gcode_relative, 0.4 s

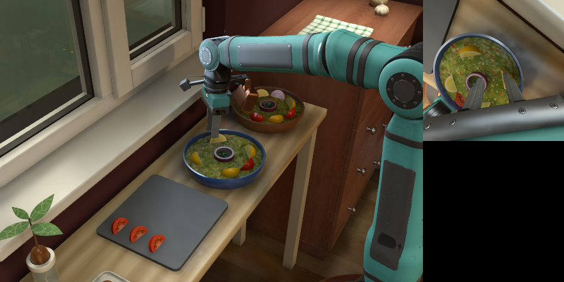R 635 -15 87, -5 16 -99, 85 -51 -13, 38. Camera -127 819 885, 54 -59 -60, -73 -68 0

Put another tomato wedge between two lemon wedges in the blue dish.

G91 G1 X-35.6 Y92.1 Z-0.2 A-1.5 B1.5 C11.6 S37.7
